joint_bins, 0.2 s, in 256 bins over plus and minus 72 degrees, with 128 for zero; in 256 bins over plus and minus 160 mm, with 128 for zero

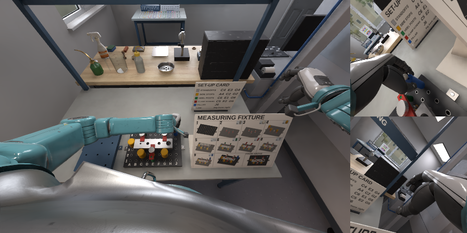R joints 42 63 -39 134 17 -69 62, 502 -269 384, 56 0 -83, 83 0 56, 65, tips 15 6 125, 24 87 125, 7 87 126. L joints 42 31 -75 108 11 -78 76, 426 98 94, 0 -2 -100, -100 -1 0, 19, tips 14 -28 124, 24 -62 125, 6 -62 125. Torso joints 472. Base. Head 14 53. Camera 97 18 660, 58 15 -80, 25 -97 0

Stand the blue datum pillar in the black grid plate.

128 128 128 128 128 128 128 175 128 128 128 128 128 128 128 128 128 130 129 127 128 130 130 123 9 129 122 126 128 130 127 128 131 127 128 128 128 128 128 128
